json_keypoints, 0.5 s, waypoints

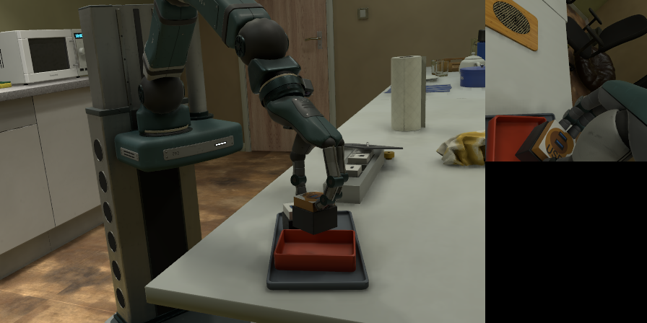R 738 -118 100, -1 -12 -99, 100 -2 -1, 35, tips 16 21 124, 21 71 125, 4 71 125. Base. Camera 1216 -565 318, -80 55 -24, 58 81 -8
{"arm": {"points": [739.3, -102.8, 219.2, 710.7, -117.2, 100.3, 765.8, -118.2, 99.9], "thumb": [15.8, 21.1, 124.4], "index": [20.8, 71.3, 125.0], "middle": [4.1, 71.2, 125.2]}, "base": [0.0, 0.0, 0.000]}

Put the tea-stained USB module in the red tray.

{"arm": {"points": [738.8, -104.9, 176.8, 716.3, -117.4, 57.9, 756.9, -119.0, 57.3], "thumb": [17.3, 47.6, 117.3], "index": [20.0, 57.9, 122.1], "middle": [4.6, 59.4, 121.0]}}
